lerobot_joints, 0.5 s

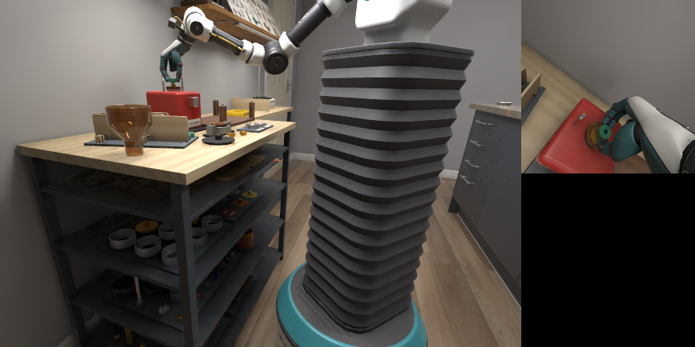R joints 25 38 85 10 -84 44, 501 -551 1038, 0 0 -100, 64 -77 0, 27, tips 15 25 124, 24 67 125, 6 67 125, -9 40 66, -21 39 60. Torso joints 454. Base. Camera 720 560 1025, -46 -83 -32, -88 48 2
{"j1.pos": 24.7, "j2.pos": 38.3, "j3.pos": 85.3, "j4.pos": 10.4, "j5.pos": -84.5, "j6.pos": 43.6, "grip.pos": 28, "thumb_x.pos": 14.9, "thumb_y.pos": 25.3, "thumb_z.pos": 124.5, "index_x.pos": 23.8, "index_y.pos": 67.0, "index_z.pos": 124.9, "middle_x.pos": 6.2, "middle_y.pos": 67.3, "middle_z.pos": 125.4, "ring_x.pos": -9.4, "ring_y.pos": 39.6, "ring_z.pos": 65.5, "little_x.pos": -21.1, "little_y.pos": 39.3, "little_z.pos": 59.6, "t1.pos": 454.1, "forward.pos": 0.0, "left.pos": 0.0, "turn_left.pos": 0.0}

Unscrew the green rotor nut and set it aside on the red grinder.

{"j1.pos": 24.8, "j2.pos": 38.2, "j3.pos": 85.3, "j4.pos": 10.4, "j5.pos": -84.6, "j6.pos": 43.5, "grip.pos": 27, "thumb_x.pos": 14.6, "thumb_y.pos": 26.7, "thumb_z.pos": 124.3, "index_x.pos": 23.6, "index_y.pos": 67.5, "index_z.pos": 125.5, "middle_x.pos": 6.2, "middle_y.pos": 66.8, "middle_z.pos": 124.9, "ring_x.pos": -9.4, "ring_y.pos": 39.6, "ring_z.pos": 65.5, "little_x.pos": -21.1, "little_y.pos": 38.5, "little_z.pos": 59.4, "t1.pos": 454.1, "forward.pos": 0.0, "left.pos": -0.2, "turn_left.pos": 0.0}
